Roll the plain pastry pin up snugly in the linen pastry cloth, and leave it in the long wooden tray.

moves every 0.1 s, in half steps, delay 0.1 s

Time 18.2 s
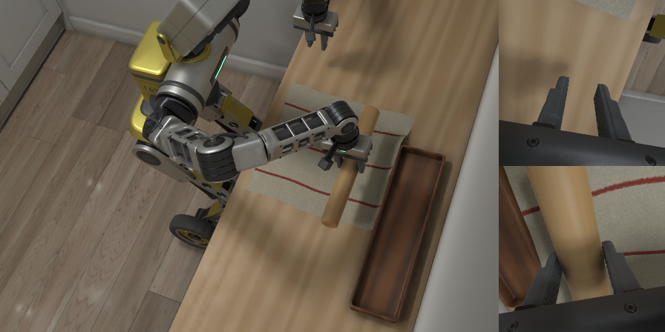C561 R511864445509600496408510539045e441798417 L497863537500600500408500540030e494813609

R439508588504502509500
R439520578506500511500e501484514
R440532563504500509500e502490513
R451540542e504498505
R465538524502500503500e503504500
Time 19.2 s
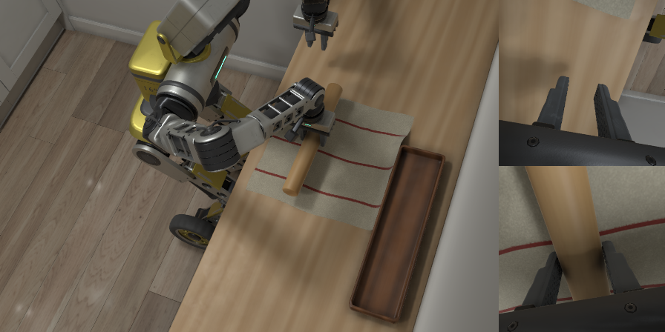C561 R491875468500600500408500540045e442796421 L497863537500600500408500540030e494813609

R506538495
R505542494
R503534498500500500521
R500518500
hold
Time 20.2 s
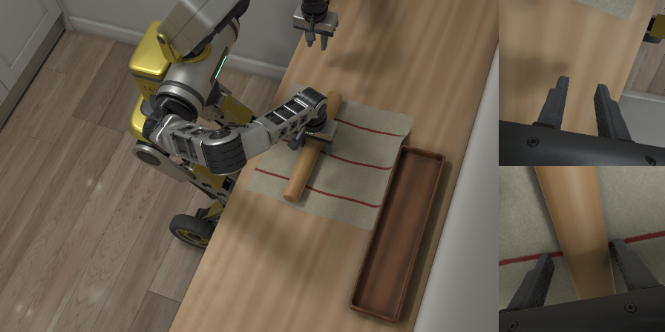C561 R492883467500600500408500540066e445800420 L497863537500600500408500540030e494813609

hold
R499466498
R492436496
R468438487e454468485
R439458476 L498500497
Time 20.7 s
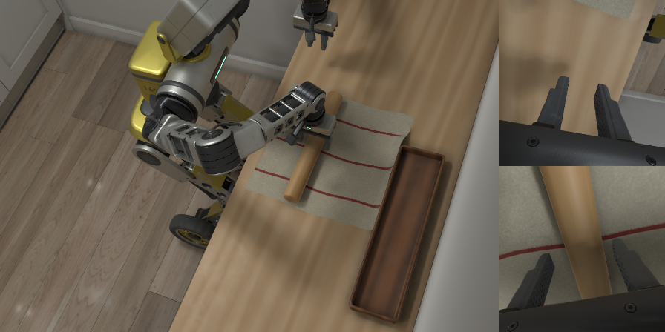C561 R489873465500600500408500540066e439795418 L497863537500600500408500540030e494813609

R422478469 L487506480
R416494465500500500464 L476510458
R415500464 L463514438
R415502464 L454518422e528464417
R420508467e431532452 L449522413e525464401
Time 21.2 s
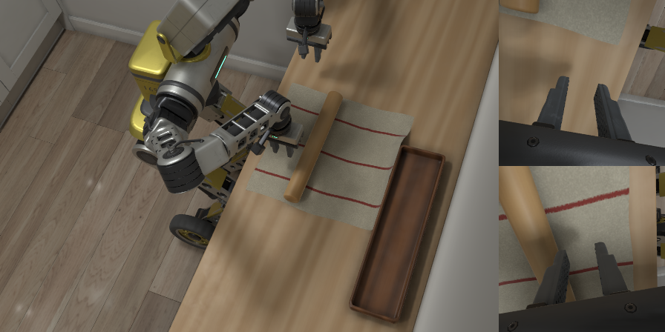C561 R464871455500600500408500540030e418795406 L488867521500600500408500540030e499808595

R432518473e445542456 L449522413e522470396
R458528481 L453526420e517482400
R481532492 L461532432e511492412
R496522498 L476538458
R500508500 L490536480
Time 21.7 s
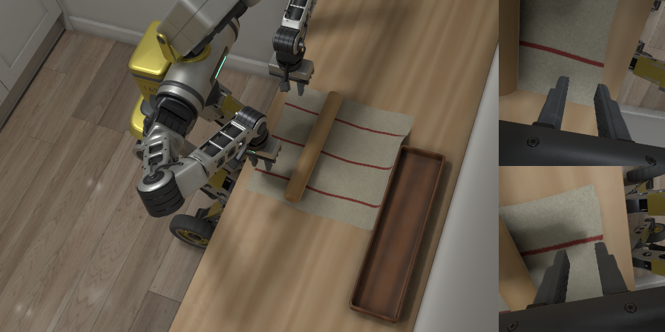C561 R456877452500600500408500540030e411802399 L479874505500600501408500540030e503804571

L496522495
L500508500
hold
hold
R497514502e508512494 L497512502
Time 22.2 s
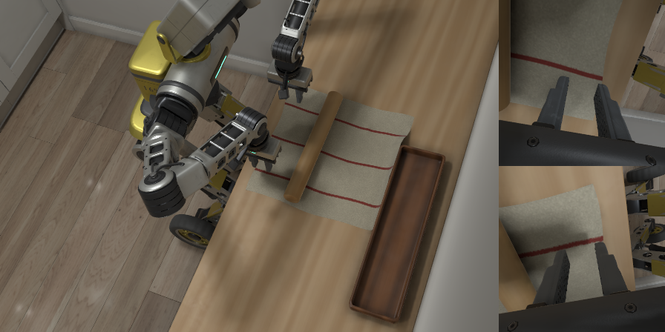C561 R456877452500600500408500540030e411802399 L478877504500600500408500540030e504805569

R494528502e513526488 L494526502
R492532503e514524489 L494534502
R494532502e512514496 L494534502
R497528502 L496528501
R498522501 L498522501
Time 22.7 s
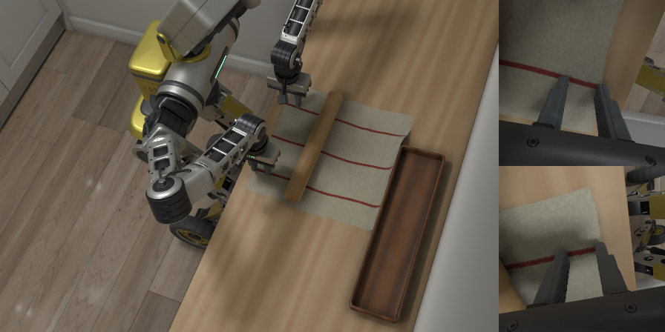C561 R455885453500600500408500540030e415807397 L477885505500600500408500540030e506808567

R500512500 L498512501
hold
hold
R502504499500500500493 L503506500500500500493
R503504498500500500490 L504504499500500500490
R505504496500500500492 L504504499500500500493
